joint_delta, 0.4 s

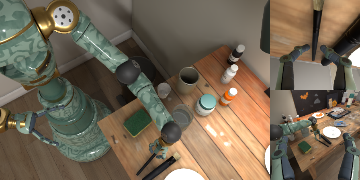R joints 42 26 -30 141 52 -68 106, 333 30 345, 49 84 -24, 87 -50 1, 83, tips 0 -50 96, 0 49 97. L joints 48 29 -27 49 -121 82 15, 489 256 29, 11 -34 -93, 95 32 0, 16, tips 0 14 96, 0 -13 96. Torso joints 518. Camera 565 130 929, -35 19 -92, 48 88 0

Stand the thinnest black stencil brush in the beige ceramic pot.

L501491496474499482486502t500501500i500499501
